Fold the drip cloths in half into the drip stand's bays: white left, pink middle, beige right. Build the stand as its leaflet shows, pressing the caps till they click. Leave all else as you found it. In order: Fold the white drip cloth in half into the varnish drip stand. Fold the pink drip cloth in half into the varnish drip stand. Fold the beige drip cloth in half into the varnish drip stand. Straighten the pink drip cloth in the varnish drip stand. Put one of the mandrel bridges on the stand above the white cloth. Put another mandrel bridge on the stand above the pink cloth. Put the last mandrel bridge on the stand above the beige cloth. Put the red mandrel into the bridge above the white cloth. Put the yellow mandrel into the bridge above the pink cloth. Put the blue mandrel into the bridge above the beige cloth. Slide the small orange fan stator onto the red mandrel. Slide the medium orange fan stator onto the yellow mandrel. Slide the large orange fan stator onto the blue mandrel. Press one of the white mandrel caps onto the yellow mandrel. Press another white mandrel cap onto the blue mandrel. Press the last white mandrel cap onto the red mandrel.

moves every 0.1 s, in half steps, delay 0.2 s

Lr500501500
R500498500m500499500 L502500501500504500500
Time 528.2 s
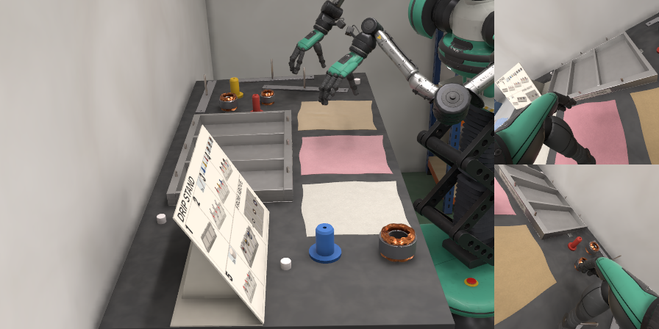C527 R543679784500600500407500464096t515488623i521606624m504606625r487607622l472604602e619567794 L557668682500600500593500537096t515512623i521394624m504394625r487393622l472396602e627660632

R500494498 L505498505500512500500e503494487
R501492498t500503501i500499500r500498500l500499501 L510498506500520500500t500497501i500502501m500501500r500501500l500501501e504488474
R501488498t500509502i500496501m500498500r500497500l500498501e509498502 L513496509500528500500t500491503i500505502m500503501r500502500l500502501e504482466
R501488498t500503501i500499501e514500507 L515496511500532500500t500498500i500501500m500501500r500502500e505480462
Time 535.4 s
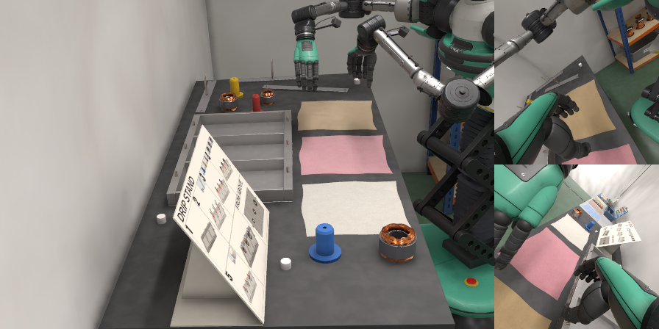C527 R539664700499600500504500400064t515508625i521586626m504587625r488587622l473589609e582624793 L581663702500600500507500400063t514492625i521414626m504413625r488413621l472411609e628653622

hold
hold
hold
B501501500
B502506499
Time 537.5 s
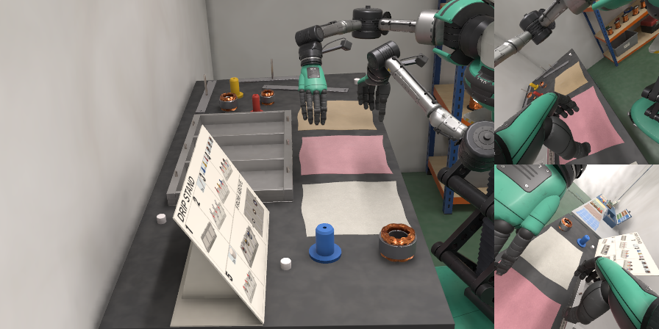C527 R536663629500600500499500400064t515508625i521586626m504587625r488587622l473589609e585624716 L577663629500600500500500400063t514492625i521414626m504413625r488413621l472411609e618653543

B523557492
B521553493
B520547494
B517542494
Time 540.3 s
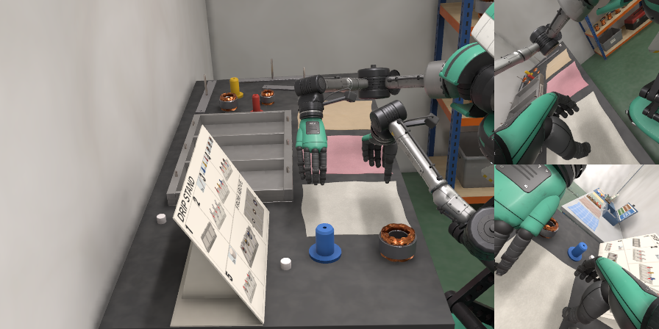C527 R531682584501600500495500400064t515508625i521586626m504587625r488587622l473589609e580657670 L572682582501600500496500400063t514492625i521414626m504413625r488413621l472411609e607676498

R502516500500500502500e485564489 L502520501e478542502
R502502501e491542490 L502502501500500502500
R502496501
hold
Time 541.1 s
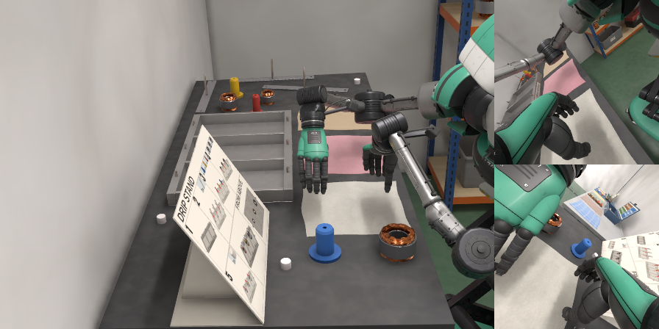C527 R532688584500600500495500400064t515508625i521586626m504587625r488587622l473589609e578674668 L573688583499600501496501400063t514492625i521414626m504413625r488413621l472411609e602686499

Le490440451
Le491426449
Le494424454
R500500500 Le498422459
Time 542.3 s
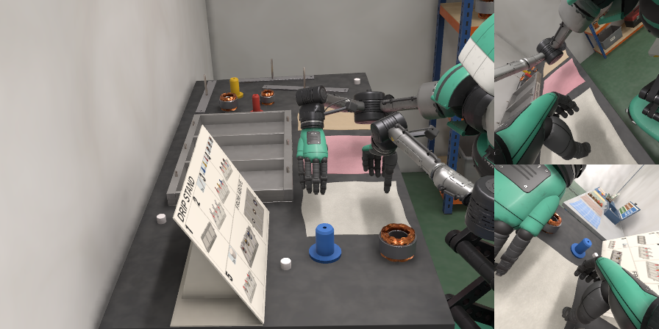C527 R532688584500600500495500400064t515508625i521586626m504587625r488587622l473589609e578674668 L573688582500600500495500400063t514492625i521414626m504413625r488413621l472411609e602645481

L500498500
Re500486508
Re503464520
Re504452524
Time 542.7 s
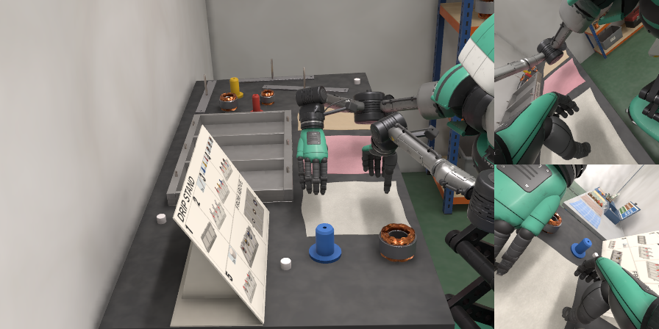C527 R532688584500600500495500400064t515508625i521586626m504587625r488587622l473589609e577673669 L572688582500600500495500400063t514492625i521414626m504413625r488413621l472411609e602644481

Re504450522
R502500500e505452519
Re504454515 L500500500
R500498500498500500500e505456513
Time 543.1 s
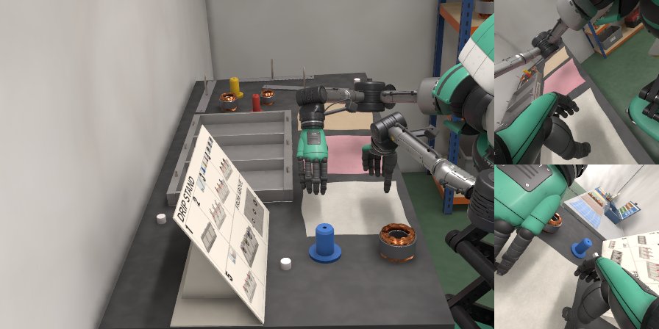C527 R532688584500600501495501400064t515508625i521586626m504587625r488587622l473589609e578665672 L573688583500600500495500400063t514492625i521414626m504413625r488413621l472411609e602644481

Re504458509
Re504458507
Re503460503
Re505462505
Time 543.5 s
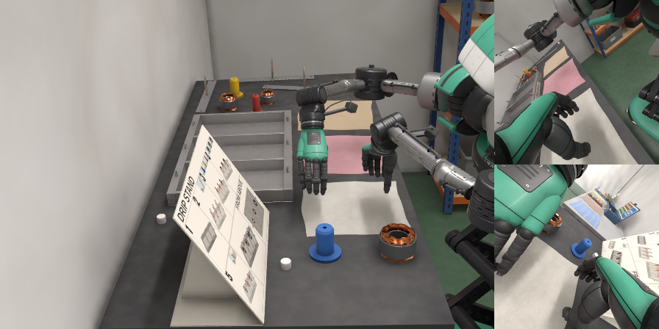C527 R532688584500600500495500400064t515507625i521586626m504587625r488587622l473589609e579653675 L572688583500600500495500400063t514492625i521414626m504413625r488413621l472411609e602645482

R502498500e504456501
Re504458499
hold
Re502486500
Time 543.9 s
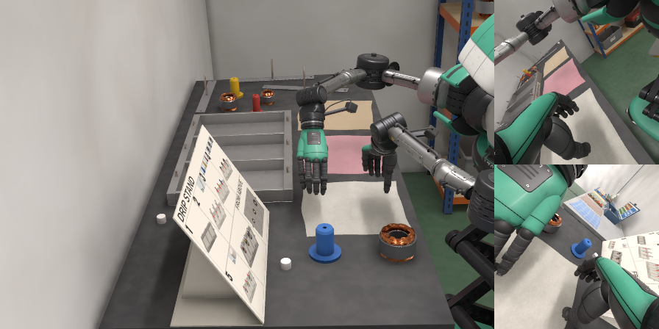C527 R532689584500600500495500400064t515508625i521586626m504587625r488587622l473589609e580646676 L572688583500600500495500400063t514492625i521414626m504413625r488413621l472411609e601645482

hold
hold
R500500500
hold
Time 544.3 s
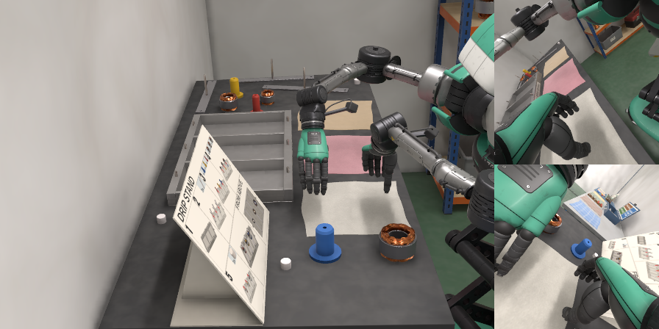C527 R532688584500600500495500400064t515508625i521586626m504587625r488587622l473589609e581642676 L572688583500600500495500400063t514492625i521414626m504413625r488413621l472411609e602644482

R502506500 L502506501
R504516501500500498500 L507516502
R507530504500498498500 L509530504
R510542506498498499500 L512540505
R510548506 L514546507
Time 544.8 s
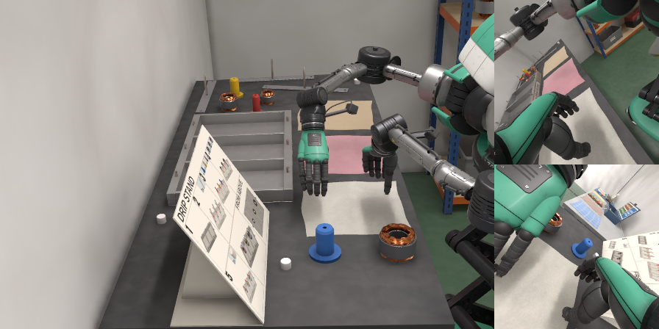C527 R532691584501600500495500400064t515508625i521586626m504587625r488587622l473589609e581644676 L573691583500600500495500400063t514492625i521414626m504413625r488413621l472411609e602646481

R509548504500500498500 L514546507
R509540504500498498500 L514538505e499508502
R509530504 L509528504498500500500
R505516503 L505516503
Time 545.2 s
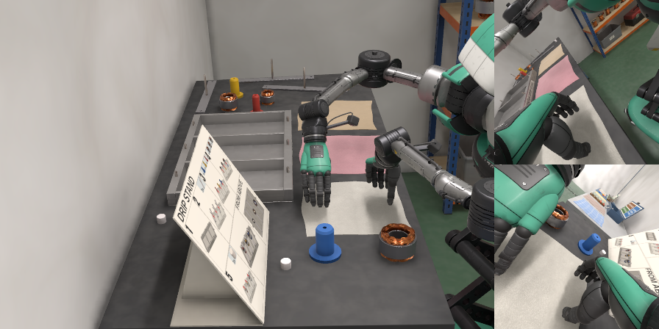C527 R534700585502600499496499400064t515508625i521586626m504587625r488587622l473589609e581647677 L576699584500600500495500400063t514492625i521414626m504413625r488413621l472411609e601649481

hold
R500500500
hold
hold
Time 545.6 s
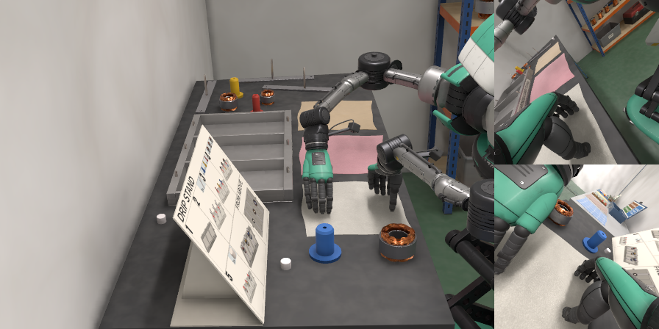C527 R535704586502600499497499400064t515508625i521586626m504587625r488587622l473589609e582648678 L577703585500600500495500400063t514492625i521414626m504413625r488413621l472411609e601650482

R502502500 L501502498
R503504497500500502500 L501504498502500500500
R503506497 L501506498
R502506500 L501506498
R500508500 L500508500
R500508500 L500508500
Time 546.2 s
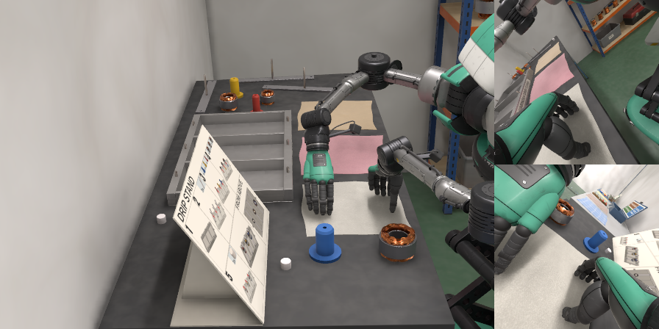C527 R535705586501600499497499400064t515508625i521586626m504587625r488587622l473589609e582648678 L577704584500600501495501400063t514492625i521414626m504413625r488413621l472411609e601651481

R500508500 L500506500
L500506500
R500508502 L500508500
hold
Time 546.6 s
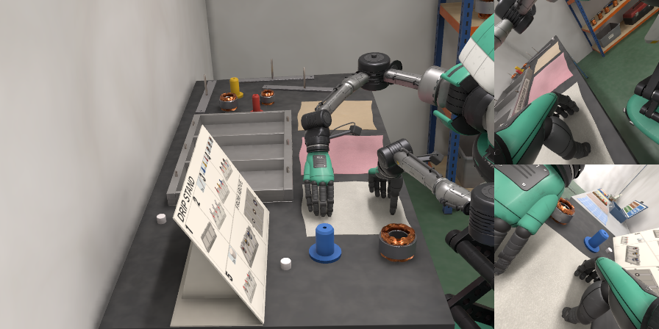C527 R535706585501600499496499400064t515507625i521586626m504587625r488587622l473589609e582648678 L577705584500600501495501400063t514492625i521414626m504413625r488413621l472411609e601651481

Li500499499
Rt500501500m500499500r500499500l500499500 Lm500501500r500501500l500502500
Rt500502500r500495500l500495500 Lt501498500i500501500r500506500l500506500
Rt501516499i500493500m500495500 Lt501485499i500507500m500504500l500506500
Rt502530496i500486499m500492499 Lt502474497i500513500m500508500
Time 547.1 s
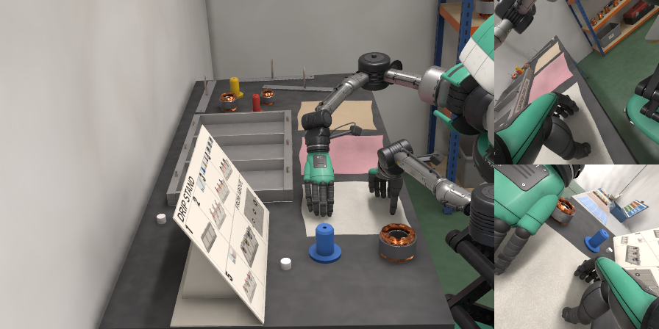C527 R536706586501600500496500400064t515507624i521586626m504587625r488585622l473586609e582648678 L577706584500600501495501400063t514493625i521414625m504414625r488415621l472414609e601651481

Rt503538493i500482498m500489499r500498500l500499500 L500506498t502469495i500516499m500510499r500502500
R500508498t503540489i500481496m500486498r500494500l500494500 Lt503468491i500520497m500513498r500506500l500505500
Rt502521493i500485497m500488499r500490500l500490500 Lt501486496m500510499r500509500l500508500
Rt500503499i500491498m500493499r500492500l500493500 Lt500499500i500511499m500505500r500507500l500506500
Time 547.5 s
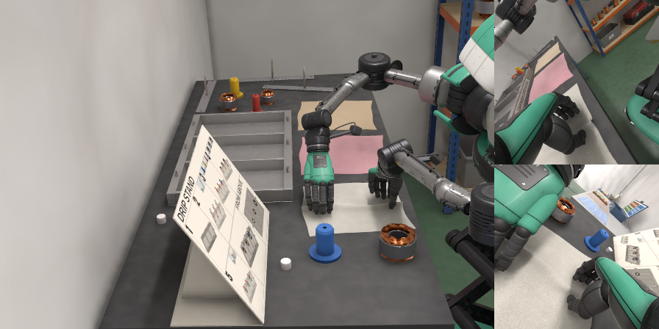C527 R536706586501600499496499400016t517542618i521571624m504575624r488580622l473582609e582649678 L577706585500600501495501400022t517462620i521424625m504424624r488421621l472419609e601652481

Rt498483507i500506502m500500501r500499500l499500500 Lt499515505i500498501m500498501r499500500l500500501
Rt498470508i500514502m500506501r500505500l500505500 Lt498525506i500491502m500493502r500495500l500495500
Rt498472506i500514502m500507502l500506500 Lt499523504i500489501m500493501
Rt499481503i500513502m500507502 Lt499517502i500488501m500493501r500497500
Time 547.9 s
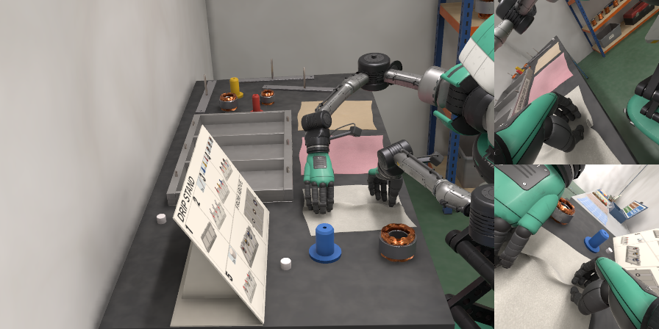C527 R536706585501600499497499400015t516539620i521566624m504572624r488574622l472576609e582649678 L577706584500600501495501400021t516466621i521432624m504428624r487426622l472423610e601652481

Rt499483502i500508501m500505501 Lt500515502i501490501m500495501l500499500
Rt499484501i500503500m500505501r500501500 Lt500513501i501492501m500496501
Rt499483501i500499500 Lt500512501
Rt499484501 Lt500511500
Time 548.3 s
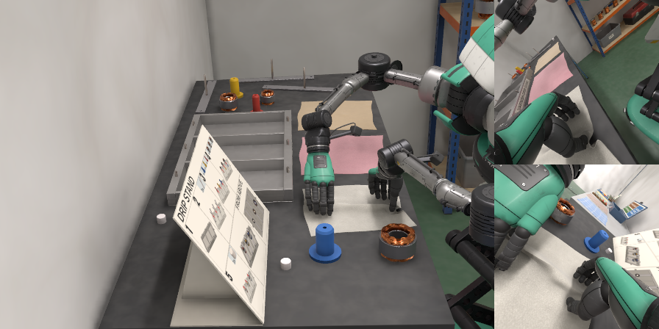C527 R536706585501600499497499400043t515522624i521580626m504579625r488578622l472581609e582649678 L577705584500600501495501400046t515482624i521420625m504421625r487422622l472419609e601651481

Rt500490501m500501500r500499500l500499500 Lt500505500m500499500r500501500l500501500
Rt500498501m500499500r500496500l500495500 Lt500499500i500504500m500503500r500502500l500502500
R499510504t501509499i500495499m500497499r500495500 Lt501497500i500505500m500504500
Rt501518497i500491499m500494499
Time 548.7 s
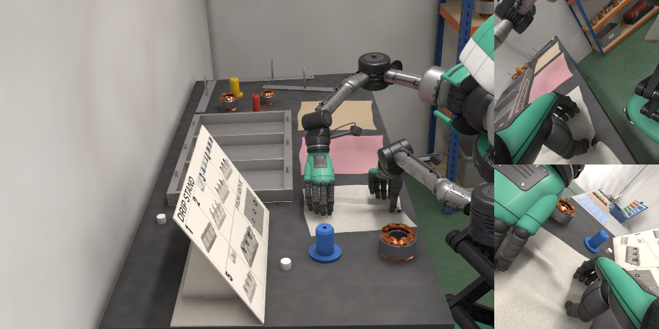C527 R536706585501600499497499400046t515518624i521579626m504580626r488577622l472579609e582648678 L577705584500600501495501400051t515485624i521419626m504421625r487422622l472420609e601651481

Rt502521495i500489498m500493498r500497500l500498500 Lt501499500i500502500m500501500r500501500l500501500
Rt501516496i500493499m500495499r500497500l500497500 L500506498t501486498i499507499m500504499r500504500l500504500
R499506496t501507499i500498500m500497500r500496500l500495500 Lt502474495i499513498m500507498
Rt499496502m500498501r500496500l500495500 Lt503470493i499516497m500508498
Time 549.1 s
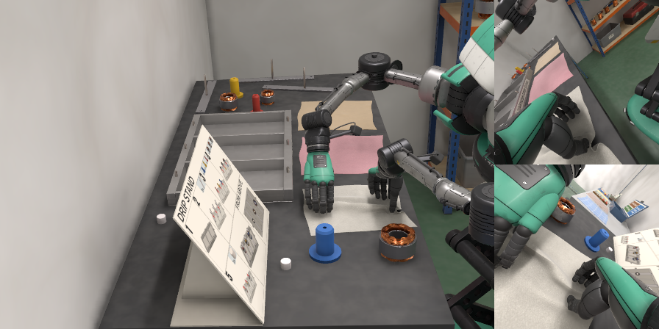C527 R536706586501600499496499400020t516536621i521568624m504573624r488572622l472575609e582649678 L577705585500600501495501400046t515484624i521420626m504424625r487425622l472423609e601651481

R500506502t499494502i500502501r500496500l500496500 Lt501483496i500514498m500507499r500504500l500504500
Rt499495502r500497500l500497500 Lt500498500i500508499m500505500r500506500l500506500
R500508502t500495502r500498500 L500506498t499507503i500503500r500507500l501507500
Lt499509504i500502501m500502501r500506500l501506500
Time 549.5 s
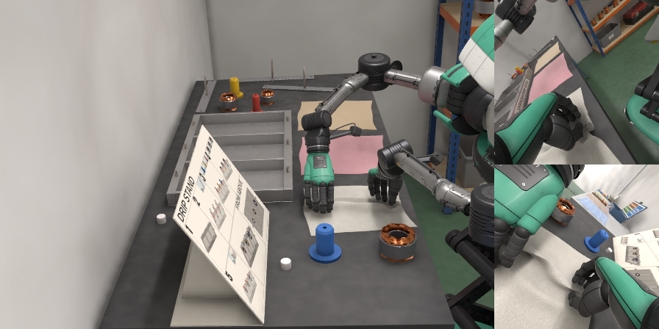C527 R536706585501600499496499400021t516533622i521567624m504571624r488568622l472570609e582649678 L577706585500600501495501400009t517457619i521433624m504432624r487429622l472427609e601652481

Ri500502501m500499501r500498500l500499500 Lt499508503i500501501r500504500l500504500
R499510502l500498500 Lt499506502r500503500l500503500
Rt499494501 Lr500502500l500503500
Rt499494501r500501500l501500500 Lt500505501i501500500m500499500r500500501l500501500
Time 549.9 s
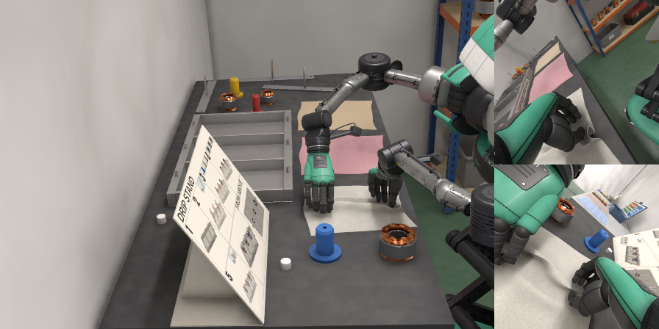C527 R536706585501600499497499400021t516533623i521568625m504571625r488565622l472568609e582649678 L577706585500600501495501400017t516466622i520433625m504435625r487437622l472434609e601652481

Rt499491501i500504500m500501500r499504500l500504500 Lt500509502i501497501m500496501r500495500l500494500
R499508502t499489502i500505501m500502501r500507500l500508500 Lt499512502i500494501m500493501r500490500l500490500
Rt499488502i500505501r500507500l500507500 Lt499513502m500493501r500491499l500490500
Rt499487502i500505501m500503501 Lt499514501i500493500m500494500r500494500
Rt499487502i500505501 L500506498t499515502i501492501m500495500
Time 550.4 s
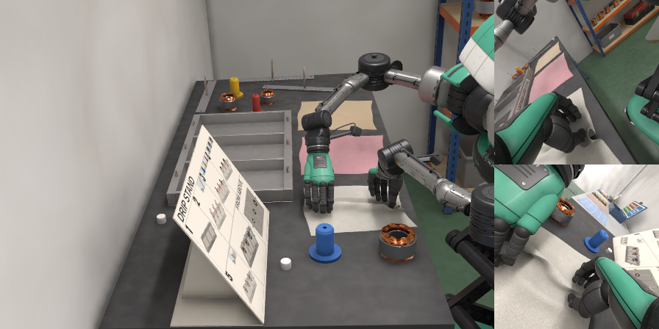C527 R536706585501600499497499400025t515530623i521570625m504571625r488572622l472574609e582649678 L577706585500600501495501400023t515470623i521432625m504430625r487429622l472427609e601652481

Rt500486501i500505500 Lt500516502i501492501m500495500
Rt500485501i500505500m500503500 Lt500516502
Rt500485501 Lt500516501i500495500m500501500
Rt499490501m500501500r500499500l500499500 Lt500511501i500498500m500501500r500502500l500501500
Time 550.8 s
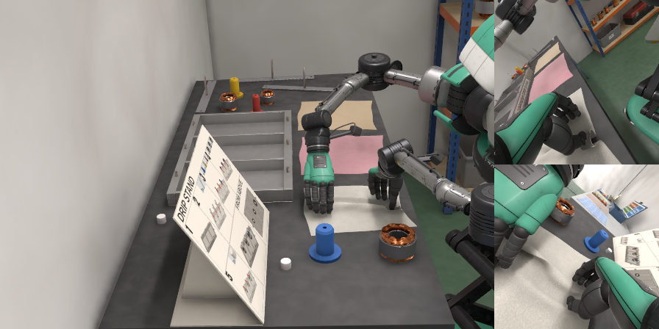C527 R536706585501600499496499400032t515525623i521573625m504572625r488574622l472575609e582649678 L578705585500600501495501400033t515474623i521427625m504425625r487426622l472424609e601651481

Rt500497501i500499500r500495500l500496500 Lt500503501i500503500m500504500r500503500l500503500
Rt501512498i500492499m500496499 Lt501496500m500501500r500503500
Rt502526493i500485497m500492498 L497508497t502481496i499512498m500505499r500502500l500503500
Rt504535487i499480495m500489497l500498500 Lt503468488i499520495m500508497r500502500l500502500
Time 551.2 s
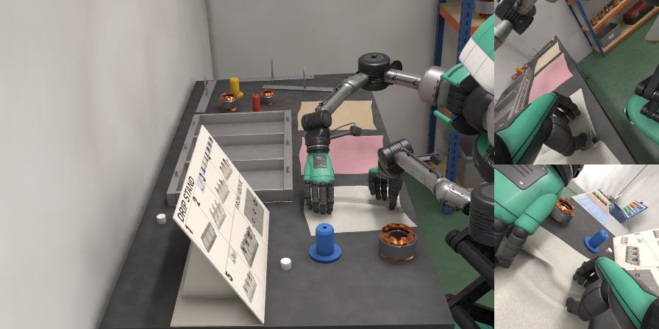C527 R536706585501600499497499400035t515524623i521574625m504573625r488571622l472573609e582649678 L578705585500600501495501400034t515475623i521425625m504427625r487429622l472426609e601651481

Rt504532485i499480494m500489497r500497500l500497500 Lt504463483i499525493m500511497r500503500l500503500
Rt502514494i500486496m500492499r500494500l500494500 L499506496t503478489m500509498r500505500l500505500
R500506502t500505499i500490498m500495500r500494500l500494500 Lt501494499i500511498m500505500r500505500l500505500
Rt499499502i500493499m500497500r500495500l500495500 Lt500500502i500508499r500505500l500505500
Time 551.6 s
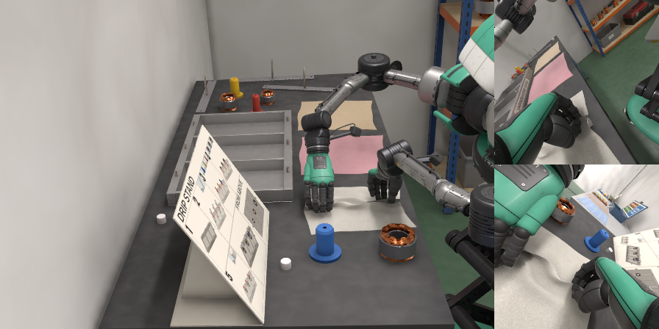C527 R536706585501600499497499400000t518549616i520563623m504563623r488566622l472568609e582649678 L577706584500600501495501400000t517449616i521438623m504436623r487433622l472431609e601652481

R500508502t499495503i500495499m500497500r500496500l500496500 L500506498t499505504i500506500m500502501r500505500l500505500
R500510502t498492504i500497500m500498500r500497500l500497500 Lt499507504i500504500r500504500l500504500
Rt498492504m500499500r500499500l500499500 Lt499507503i500503499m500501500r500502500
Rt499489504i500501501m500501501r500503500l500503500 Lt499511503i500499500m500499500r500498500l500498500
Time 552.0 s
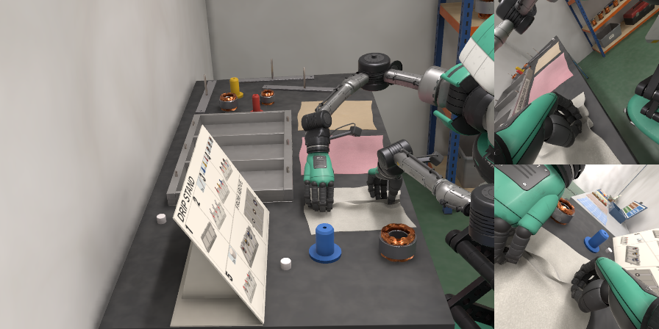C527 R536706585501600498496498400000t517547619i521562624m504562624r488560622l472562609e582649678 L577706585500600501495501400000t516453619i521438624m504438624r487438622l472436609e601652481

Rt499488503i500503501m500503501r500505500l500505500 Lt499515504i500497501m500497501r500495500l500495500
Rt499489502i500504501m500503501r500505500l500505500 Lt499514503i500497501
Rt499489502m500504501 Lt500512502i500496501
Rt499492502i501503501m500502501r500499500l501499500 L500506498t500505501i500497501r500502500l501502500
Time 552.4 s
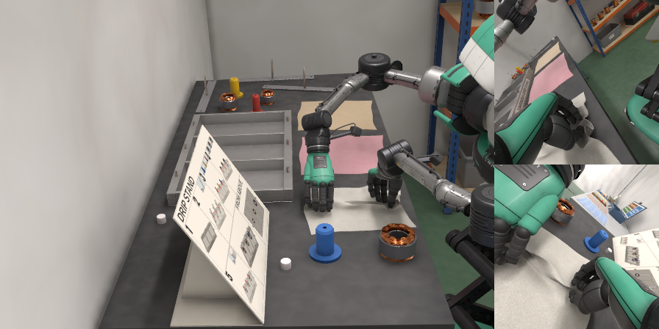C527 R536706585501600498496498400011t515537623i520562624m504562624r488564622l472566609e582649678 L577706584500600501495501400015t515467623i521438624m504436625r487435622l472433609e601652481

R499508502t500497501i501501500r500494500l501494500 Lt500500501i500498501r500505500l501505500
Rt501505499i500497500m500499500 Lt501490498i500503500m500502500
Rt501513496i500493498m500497499 Lt502480494i500508498m500504499
R500510502t502517494i500491497m500495498 Lt503475490i500512496m500507498r500502500l500502500
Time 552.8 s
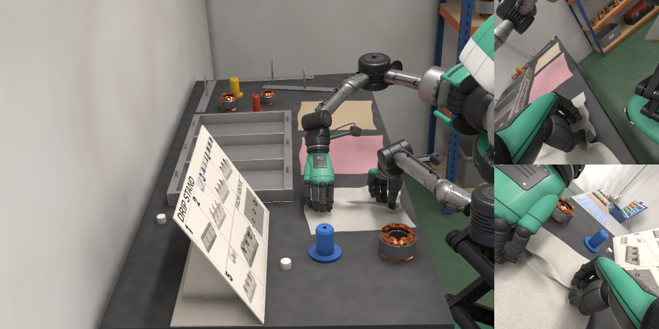C527 R535706585501600499496499400011t516536623i521562624m504563624r488560622l473562609e582649678 L577706584500600501495501400016t515468624i521437625m504436625r487439622l473437609e601652481

Rt503524488i499485494m500492497r500499500l500499500 Lt503475488i499516494m500508497r500502500
R501508504t503522488i499484494m500492497 Li499515494m500507497r500502500l500502500
Rt503527483i499481492m501490496r500499500 Lt504474484i499520492m501509496r500502500l500502500
Rt503527483i500479492m501489496r500499500l500499500 L500506498t505473483i499521491m501510496
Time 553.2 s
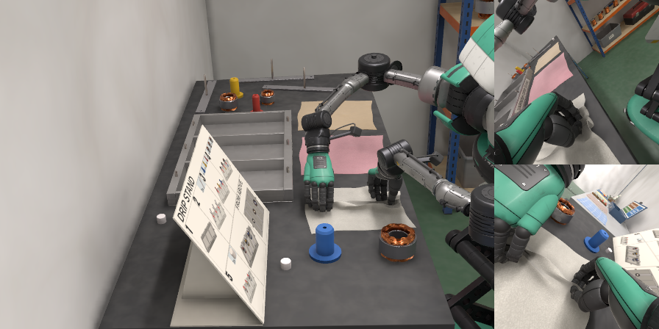C527 R536706585501600498496498400000t517546619i520560624m504561624r488559622l473561609e582649678 L577706584500600501495501400000t516453619i521440624m504441624r487441622l473439609e601652481

R499510502t503527483i500479491r500498500l500498500 Lt505473483i499522491r500502500l500502500
Rt503528483i498478491m500489496 Lt505472482
Rt501529482m500488495r500498500l500498500 Li504523491m501510496r500502500l500502500
Rm500488495r500498500l500498500 Lt506472482
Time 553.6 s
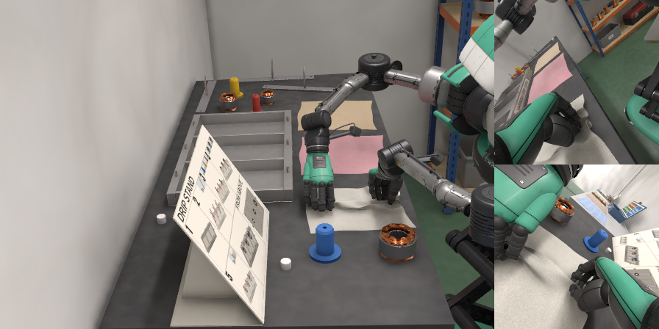C527 R535706585501600498496498400000t522547619i528559624m504560624r488557622l473559609e582649678 L578706584500600501495501400000t515451619i517440624m504442624r487444622l473442609e601652481

R505510503m501489495 Li504524490
Rt498529481r500498500l500498500 Lt506471481m501511495r500501500l500501500
Rt501526483i490479491m501495498r500498500 Li504524490
Rm500494498l500498500 Lt506471481m501511495r500501500
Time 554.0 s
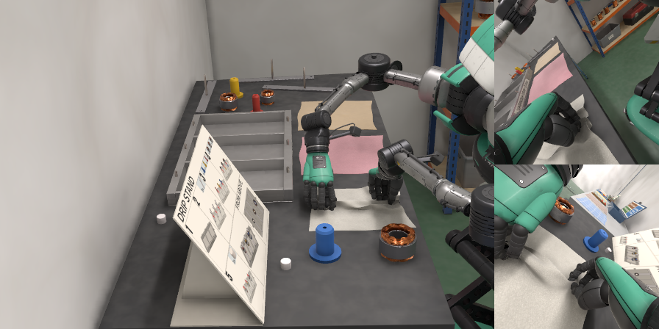C527 R535706585501600498496498400000t519553618i530558624m504552621r488555622l473557609e582649678 L578706584500600501495501400000t515452619i516440624m504443624r487445622l473443609e601652481

Rt503524484i492478491 L500506500l500501500
Ri498474489 Lt505471481r500501500
Rt504524483r500499500 Li501525489
Rt503525483i495473488m501494497l500499500 Lt505470481
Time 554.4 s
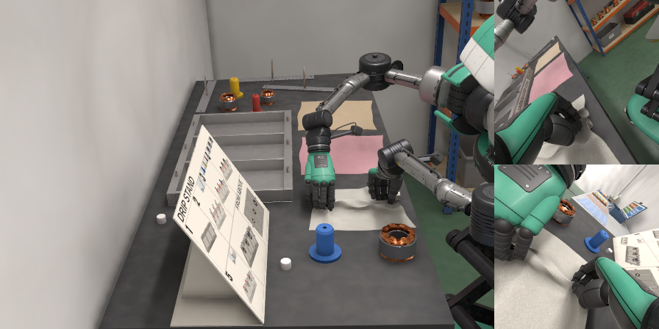C527 R536706586501600498496498400000t518553618i524561626m504551622r488553622l472555609e582649678 L577706584500600501495501400000t516451619i518440625m504445624r487446622l472444609e601652481

Lm501509496
Rr500499500 Li498526489r500501500l500501500
Lt503470480
Lm500507497r500502500l500501500
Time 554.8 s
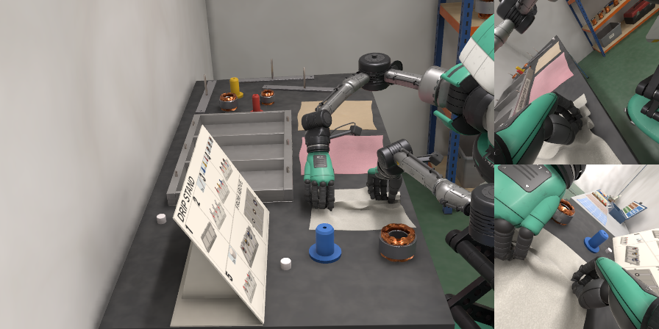C527 R536706586501600498496498400000t518553618i523561626m504551622r488552622l472554609e582649678 L577706584500600501496501400000t518450620i522440625m504448623r487446622l472445609e601652481

Li498527488l500501500
Ll500501500
R498504500 L502502500t504469479l500501500
R498496500 L502492500m501506497
R500480498t503526483 L502476500i498528487r500501500l500501500
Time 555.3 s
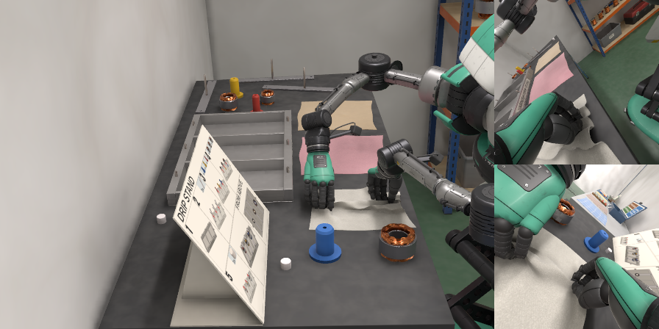C527 R536706586501600499497499400000t518553618i523561626m504551622r488552622l472554609e582649678 L577705584500600501495501400000t518450620i522440626m504450623r487448622l472446609e601651481

R500462498 L502460500
R502454500i496471487m501493497 L502454501
R502454500t503526482r500499500l500499500 L502456501t504469479
R500456500 L500456500
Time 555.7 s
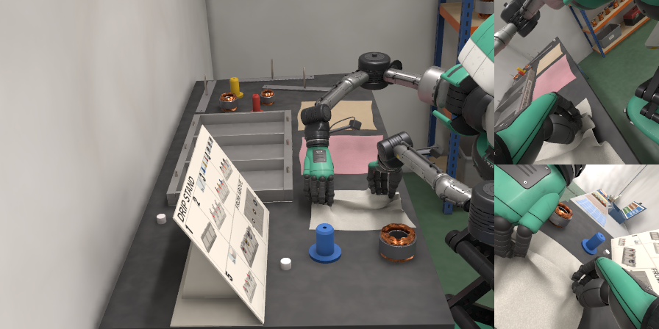C527 R536699585501600499497499400000t518554618i523562626m504551623r488552622l472554609e582647678 L577698584500600500495500400000t517450620i521440626m504450623r487449622l472447609e601649481

R500456500 L500456500e500478502
R500456500 L500456500e500478502
R500456500 L500456502m501507496e500480502
R502456500 L500454502e501480504
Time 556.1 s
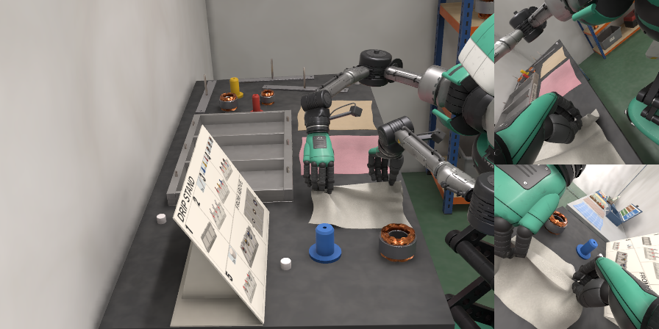C527 R536690586501600499496499400000t517554618i523562626m504551623r488551622l472553609e582645678 L577689584500600500495500400000t517450620i521439626m504450623r487449622l472447609e602644481

R500454500 L500456500e501480504
R500456500 L500456500e501482504
R501456498 L500456500e501482504
R501456498 L500454500500502500500
